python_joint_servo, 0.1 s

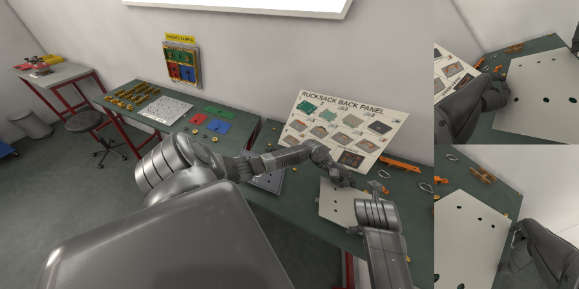R joints 42 0 -52 81 -6 -108 97, 514 -36 905, 10 7 -99, 61 -79 0, 50, tips 11 3 124, 14 94 126, 7 44 73, -10 40 65, -21 39 58. L joints 33 16 -18 73 49 -58 -13, 595 138 889, 5 -32 -94, -90 39 -18, 0, tips 33 -78 94, 29 -110 121, 5 -40 64, -10 -37 59, -22 -38 54. Torso joints 383. Base. Head 67 48. Camera 23 74 1473, 26 62 -74, 92 -39 0
right.servo_j([0.728, 0.004, -0.905, 1.414, -0.112, -1.881, 1.691])
right.gripper.move(0.050)
right.move_thumb(0.011, 0.003, 0.124)
right.move_index(0.014, 0.094, 0.126)
right.move_middle(0.007, 0.044, 0.073)
right.move_ring(-0.010, 0.040, 0.065)
right.move_little(-0.021, 0.039, 0.058)
left.servo_j([0.582, 0.279, -0.310, 1.275, 0.849, -1.007, -0.221])
left.gripper.move(0.000)
left.move_thumb(0.033, -0.078, 0.094)
left.move_index(0.029, -0.110, 0.121)
left.move_middle(0.005, -0.040, 0.064)
left.move_ring(-0.010, -0.037, 0.059)
left.move_little(-0.022, -0.038, 0.054)
torso.move(0.383)
base.move(0.000, 0.000, 0.000)
head.move(1.171, 0.837)

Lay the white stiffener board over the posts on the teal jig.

right.servo_j([0.730, -0.002, -0.901, 1.406, -0.110, -1.879, 1.694])
right.move_thumb(0.015, 0.003, 0.124)
right.move_index(0.015, 0.093, 0.126)
right.move_middle(0.007, 0.044, 0.072)
right.move_little(-0.021, 0.040, 0.058)
left.servo_j([0.584, 0.277, -0.315, 1.269, 0.858, -1.008, -0.238])
left.move_thumb(0.033, -0.078, 0.095)
left.move_index(0.032, -0.107, 0.122)
